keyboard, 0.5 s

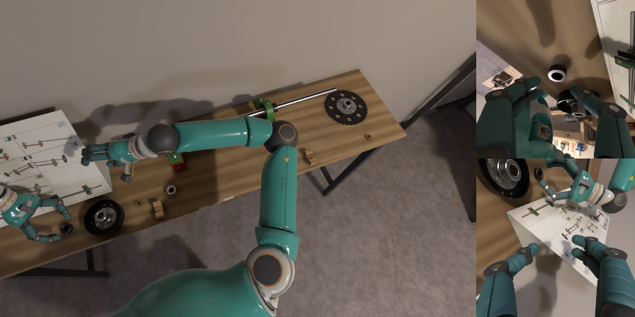R -371 658 293, -86 51 -1, -50 -85 -17, 51, tips 0 -35 146, 12 33 147, -12 33 146. L -522 798 144, 44 86 -24, 28 12 95, 45, tips 0 32 145, 12 -31 146, -12 -31 146. Base. Camera 841, 1 91 42, 100 -1 0

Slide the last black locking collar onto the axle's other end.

L> f23
